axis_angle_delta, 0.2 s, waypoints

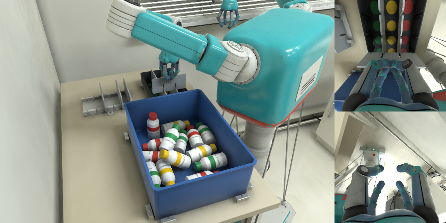R 381 -275 219, -2 -2 -100, -62 -79 3, 42, tips 0 -28 123, 27 0 123, 0 28 123, -28 0 123. L 349 198 133, 1 3 -100, 26 -97 -3, 3, tips 0 8 122, 8 0 123, 0 -9 123, -9 0 122. Base. Camera -313 923 693, 54 -58 -60, -74 -68 -1

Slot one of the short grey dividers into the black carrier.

right position: 0.0 -0.1 0.0; rotation: 0.97 -0.18 -0.14 0.6; gripper: 4.3; thumb: 0.0 0.0 0.0; index: 0.0 0.0 0.0; middle: 0.0 0.0 0.0; ring: 0.0 0.0 0.0
left position: -0.1 0.0 -1.4; gripper: 0.0; thumb: 0.0 -1.5 -1.0; index: -2.4 0.0 -1.8; middle: 0.0 2.4 -1.7; ring: 2.4 0.0 -1.7
base: 0.0 0.0 0.0
